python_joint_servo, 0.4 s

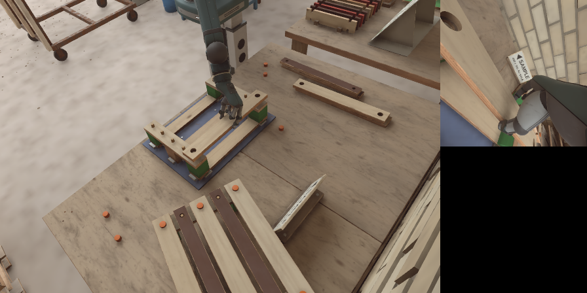R joints -55 63 60 11 -39, 520 634 989, 45 -1 -89, 9 100 4, 33, tips 16 14 124, 15 80 126, 7 45 63. Torso joints 729. Base. Camera 999 1184 1738, -39 -50 -77, -69 71 -12
arm.servo_j([-0.955, 1.094, 1.040, 0.198, -0.676])
arm.gripper.move(0.033)
arm.move_thumb(0.016, 0.014, 0.124)
arm.move_index(0.015, 0.080, 0.126)
arm.move_middle(0.007, 0.045, 0.063)
torso.move(0.729)
base.move(0.000, 0.000, 0.000)

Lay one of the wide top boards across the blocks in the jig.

arm.servo_j([-0.954, 1.106, 1.026, 0.209, -0.677])
arm.gripper.move(0.018)
arm.move_thumb(0.017, 0.036, 0.121)
arm.move_index(0.017, 0.058, 0.122)
